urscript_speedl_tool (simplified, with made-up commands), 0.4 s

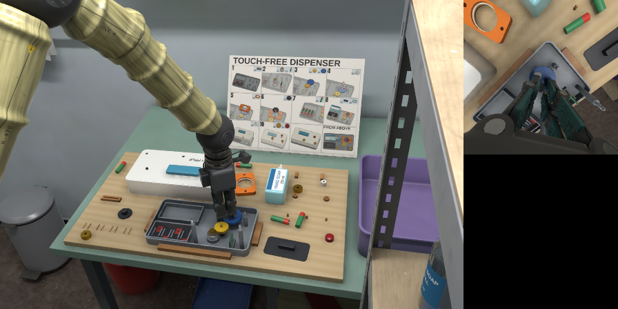R -80 779 832, 0 100 0, 28 0 -96, 14. Base. Camera 866, -5 59 80, 100 8 0

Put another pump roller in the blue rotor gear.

speedl(in_tool([0.004, -0.001, -0.008, 0.00, 0.00, -0.01]), a=5)
rq_move(223)
set_base([0.000, 0.000, 0.000])
